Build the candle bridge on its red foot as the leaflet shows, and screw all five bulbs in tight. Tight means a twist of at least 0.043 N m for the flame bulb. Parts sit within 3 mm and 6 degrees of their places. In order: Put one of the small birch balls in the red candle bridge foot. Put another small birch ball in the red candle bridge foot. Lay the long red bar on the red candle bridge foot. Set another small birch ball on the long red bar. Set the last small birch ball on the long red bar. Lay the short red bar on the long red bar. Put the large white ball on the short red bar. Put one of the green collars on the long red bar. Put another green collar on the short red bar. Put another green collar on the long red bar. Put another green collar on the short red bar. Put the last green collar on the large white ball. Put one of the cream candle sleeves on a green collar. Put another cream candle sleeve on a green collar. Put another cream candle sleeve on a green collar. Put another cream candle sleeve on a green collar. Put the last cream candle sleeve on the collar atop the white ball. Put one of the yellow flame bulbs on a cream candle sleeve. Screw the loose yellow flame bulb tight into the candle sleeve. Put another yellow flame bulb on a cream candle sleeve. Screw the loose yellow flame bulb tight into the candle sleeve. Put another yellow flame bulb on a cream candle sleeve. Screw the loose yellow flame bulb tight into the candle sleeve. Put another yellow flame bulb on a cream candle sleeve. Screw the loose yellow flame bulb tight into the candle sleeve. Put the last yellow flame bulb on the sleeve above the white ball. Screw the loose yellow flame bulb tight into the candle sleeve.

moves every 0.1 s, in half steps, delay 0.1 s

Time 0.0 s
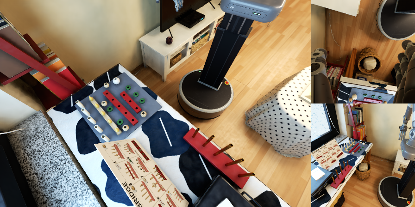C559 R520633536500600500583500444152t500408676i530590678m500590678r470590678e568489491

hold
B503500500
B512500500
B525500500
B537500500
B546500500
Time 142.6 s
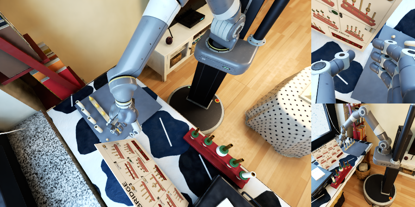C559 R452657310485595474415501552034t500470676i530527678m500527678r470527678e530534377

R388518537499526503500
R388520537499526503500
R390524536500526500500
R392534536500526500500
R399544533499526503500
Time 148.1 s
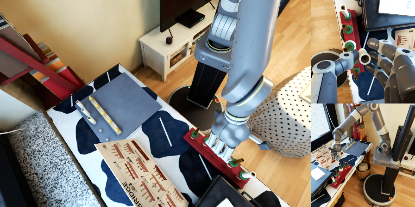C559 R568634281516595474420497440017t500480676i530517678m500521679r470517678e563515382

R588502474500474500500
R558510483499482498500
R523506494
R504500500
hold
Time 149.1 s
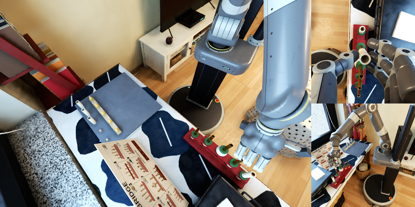C559 R585638276517595474430494429017t500480676i530517678m500521679r470517678e566518375

R498520501498502501500
R498522501
R500524500
R500528500
R501544502
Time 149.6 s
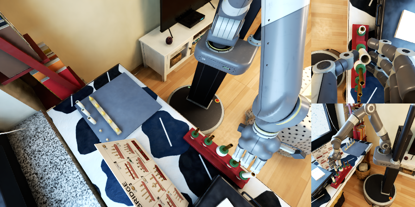C559 R585645275517595474429493430017t500480676i530517678m500521679r470517678e565520372

R500560500
R500570500
R500566500t500502500m500496499
R501542502t500501500m500499500
R500518500t500499500i500501500m500501500r500501500
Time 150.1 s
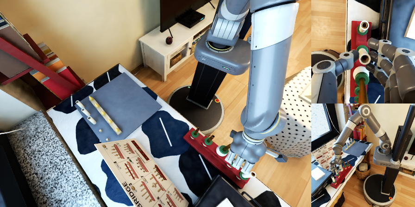C559 R585661275517595474429493430018t500480676i530517678m500521679r470517678e563526363

R498506501t500498500i500503500m500502500r500503500
Rt500496500i500504500m500503500r500504500
Rt500495500i500505500m500504500r500505500
Rt500492499i500508500m500506499r500508500
Rm500504499
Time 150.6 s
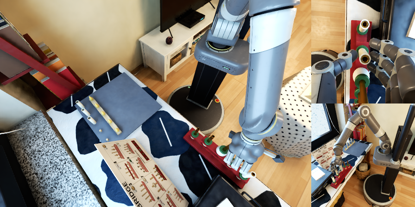C559 R585662275517595473429493430030t500473676i530525678m500527679r470524678e563526363

Rt500496500m500502499
R498490501
R492446503500508500500
R481400507502518499500
R458388518502522499500
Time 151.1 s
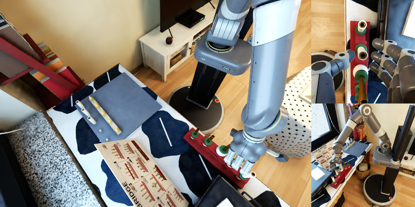C559 R582651276515595473424493435034t500470676i530527678m500528678r470527678e565521370

R432406525502522499500
R405440531502522499500
R389468534501522497500
R382492539501522497500
R379510542502522499500
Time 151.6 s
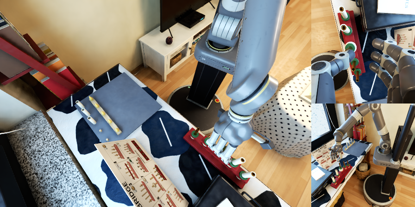C559 R557636285510595470412495452034t500470676i530527678m500528678r470527678e564514385

R380520540502522499500
R382522539500522500500e461506510
R380520540500522500500
R381520542500522500500
R382520539500522500500
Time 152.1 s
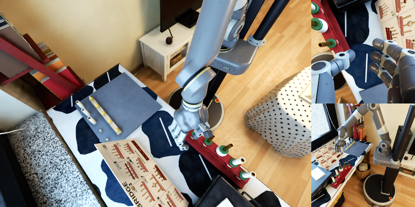C559 R523641296505595469404496472034t500470676i530527678m500528678r470527678e554516388

R383520537500522500500
R382522539502522499500
R382520539500522500500
R383520541500524500500
R383520541500524500500
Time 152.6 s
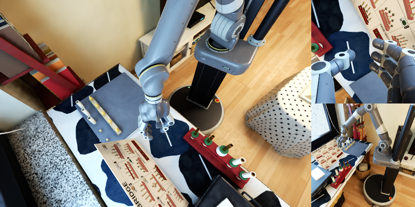C559 R490647307499595469400497493034t500470676i530527678m500528678r470527678e541521388

R384522538500522500500
R382522539500522500500
R382520539500522500500
R382520539500522500500
R383520541498522501500
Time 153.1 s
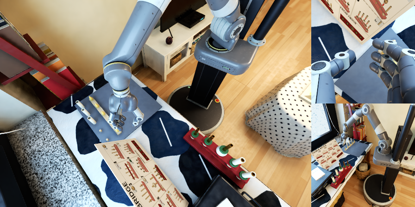C559 R457653317495595470401499514034t500470676i530527678m500528678r470527678e526531387

R382520539498522501500e443546506
R382520539500522500500e442554504
R384522538500522500500
R384524538499522503500
R384526538499522503500
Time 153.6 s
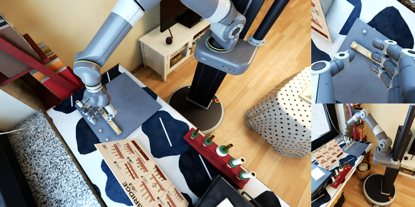C559 R421660329489595472407500536034t500470676i530527678m500528678r470527678e510547387

R386536538498524501500
R394548535498524501500
R420560525499520503500
R450562514499516503500
R477540506
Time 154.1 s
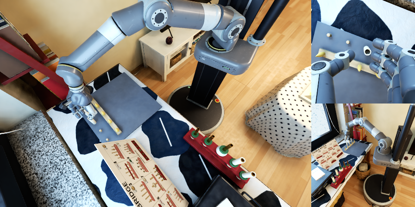C559 R400673337485595474414501552034t500470676i530528678m500528678r470527678e497571386

hold
R500498500
hold
R500504500
R503518501500502500500
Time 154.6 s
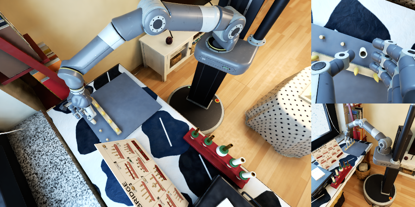C559 R399675337484595473415500553034t500470676i530528678m500528678r470527678e497573386

R504534505
R501550504
R501556502
R502546499
R500530500501500502500t500505500i500496500m500496500r500496500
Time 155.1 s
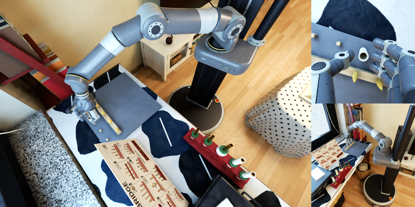C559 R399687338484595474415500553034t500470676i530528678m500528678r470527678e495579386

R500516500t500512500i500489500m500488500r500488500
R500508500t500512500i500489500
Rt500502499i500499500m500499500r500499500
Rt500503499i500500499m500499500r500500499
Rt500502499i500501500m500499499
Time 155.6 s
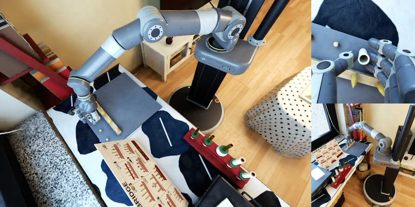C559 R399689338483595474415500553019t500478676i530520678m500521678r470519678e495580386

Rt500504499i500498500m500497499r500498500
R500498500i500498500m500497499
R500488500
R500474500
R500452500
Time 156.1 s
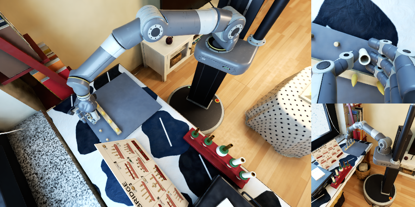C559 R399687338483595474415500553017t500480675i530518678m500521678r470517678e495578386

R508434497500498500500
R540428494500488500500
R576434487500476500500
R598446483502470499500
R608460481502470499500
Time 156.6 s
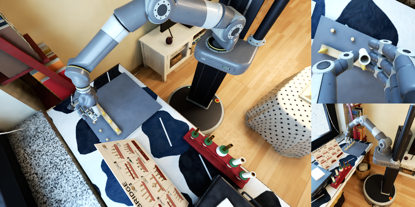C559 R414670335486595472408498540017t500480675i530518678m500521678r470517678e503557388

R612470480501470497500
R613474482501470497500e542434521
R612476480501470497500
R614476479501470497500
R614474479499468498500
